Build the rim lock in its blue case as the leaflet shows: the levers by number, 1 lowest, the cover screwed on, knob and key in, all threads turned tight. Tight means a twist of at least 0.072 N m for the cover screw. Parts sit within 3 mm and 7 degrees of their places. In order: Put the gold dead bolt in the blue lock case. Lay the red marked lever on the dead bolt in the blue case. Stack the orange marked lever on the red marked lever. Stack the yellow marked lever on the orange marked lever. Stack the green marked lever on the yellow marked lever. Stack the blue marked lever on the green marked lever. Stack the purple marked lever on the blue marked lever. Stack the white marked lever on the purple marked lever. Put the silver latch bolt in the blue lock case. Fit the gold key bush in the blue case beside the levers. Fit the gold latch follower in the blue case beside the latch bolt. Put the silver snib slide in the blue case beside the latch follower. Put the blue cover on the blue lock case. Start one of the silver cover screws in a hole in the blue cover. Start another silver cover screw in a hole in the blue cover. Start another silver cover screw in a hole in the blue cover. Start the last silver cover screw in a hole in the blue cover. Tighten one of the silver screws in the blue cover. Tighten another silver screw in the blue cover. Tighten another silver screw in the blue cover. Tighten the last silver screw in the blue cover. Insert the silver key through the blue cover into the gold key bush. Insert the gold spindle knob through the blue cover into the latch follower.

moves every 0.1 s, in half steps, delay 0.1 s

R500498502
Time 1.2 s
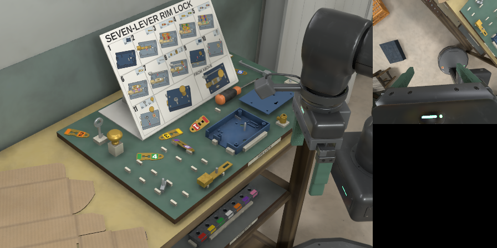C537 R552632399500600500494500600110e616549461

B501502496
B504507487
B508514473
B513521460
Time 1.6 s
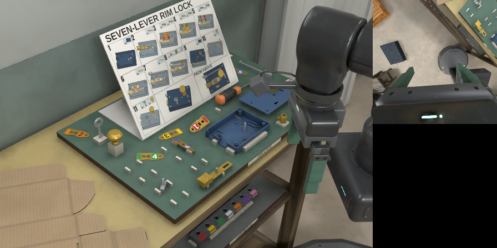C537 R545632401500600500500500600110e614549459

B517527449
B520532440
B522535432
B524537427
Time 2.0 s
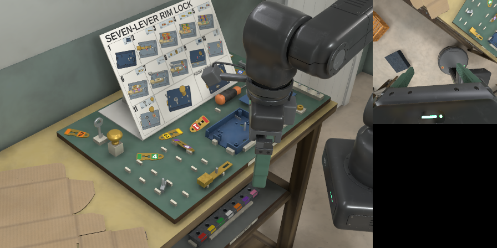C537 R523632406500600500519500598110e602549452

R500500502 B525538425
B526538426
B525537428
B522534433
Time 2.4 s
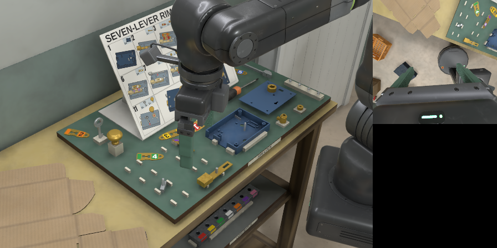C537 R499632418500600500540500592110e586549445

B519530441
B516526451
B512520462
B507513475
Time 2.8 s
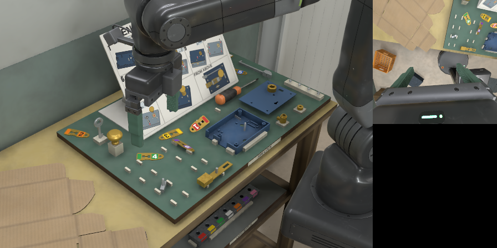C537 R485632428500600500552500585110e575549443

B503506488
hold
hold
hold
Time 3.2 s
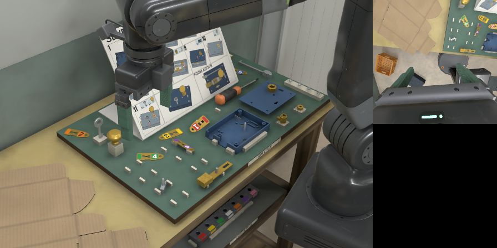C537 R485632430500600500553500585110e573549443

hold
hold
hold
R511514511500492500460
R520532522500480500460
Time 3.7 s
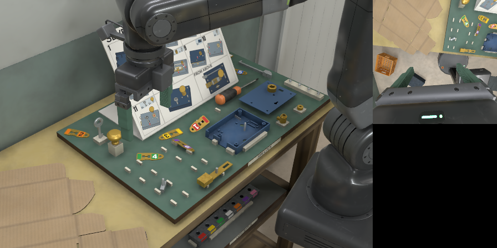C537 R486633430500600500551500586110e573549443

R530550536500468500460
R537564544500460500500
R543574551500456500500
R544578553500452500460
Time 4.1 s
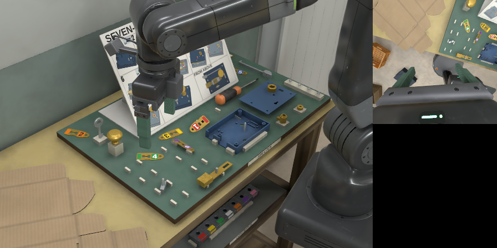C537 R493647439500600500525500597072e576548445

R546578553500450500460
R546578553500452500477
R544578553500452500500
R544578553500452500500
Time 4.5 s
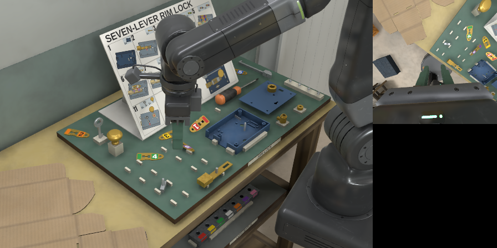C537 R503664450500600499488501599030e575548447

R545578551500452500500
R545578551500450502500
R544580553502450502500
R544580553502452500500
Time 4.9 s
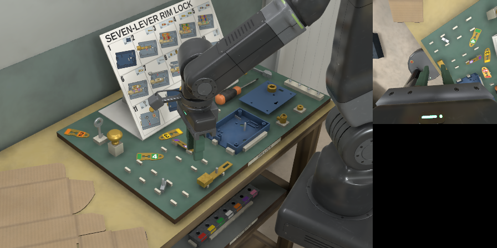C537 R512682461500600499453500588030e567550449

R541576547500456500500
R536570540500462500500
R527556529502472500500
R516538518502482500500
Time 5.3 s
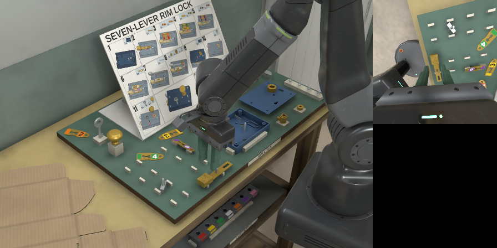C537 R519696470500600499432501573030e554554452

R507518509
R504506502
hold
hold
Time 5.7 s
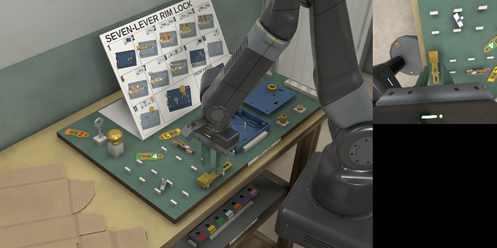C537 R521700471500600500428500569030e551556453

R502514500
R502530500
R500532500
R500524500
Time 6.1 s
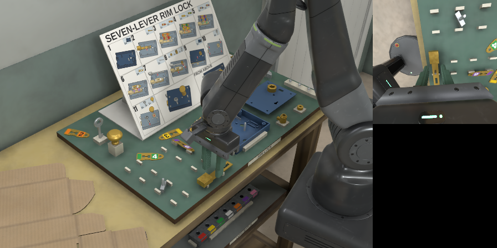C537 R521704471500600500428500569030e545559453

hold
R502502500
hold
R502500500500500500470
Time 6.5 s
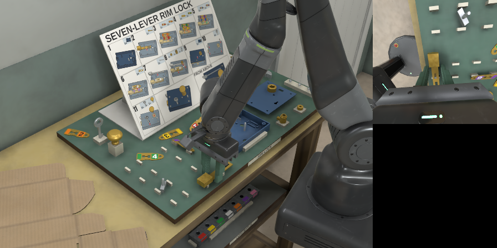C537 R521706471500600500428500569030e543560453

hold
hold
hold
hold
hold
